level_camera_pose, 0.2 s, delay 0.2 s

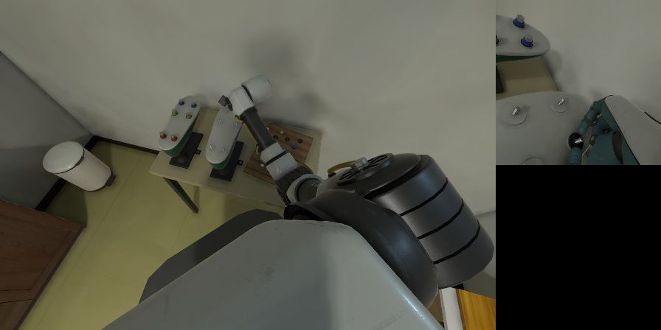R -27 607 572, 0 100 0, -37 0 93, 10, tips 18 29 106, 18 64 108, 6 44 68, -10 42 60, -21 40 54. Base. Head -33 61. Camera 785, 0 88 48, 100 0 0
R493652393500600500463500593010t500500500i500500500m500500500r500500500l500500500 B500500500 E500500

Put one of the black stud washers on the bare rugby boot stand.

R493652393500600500463500593012t500498500i500502500r500500499
